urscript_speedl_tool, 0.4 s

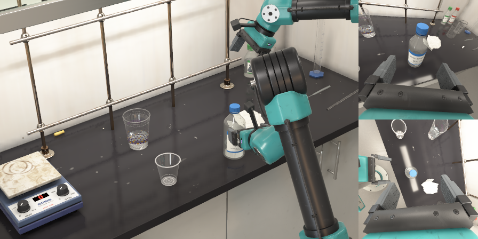R 174 766 1660, -50 87 4, -47 -31 82, 94. L 177 968 1554, -24 33 91, 97 0 25, 94. Camera 1123, -2 51 86, 100 3 0

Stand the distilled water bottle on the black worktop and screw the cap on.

speedl(in_tool([0.000, 0.000, 0.000, 0.00, 0.00, 0.00]), a=5) # right
rq_move(0) # right
speedl(in_tool([0.012, 0.001, -0.023, 0.00, -0.04, 0.00]), a=5) # left
rq_move(0) # left
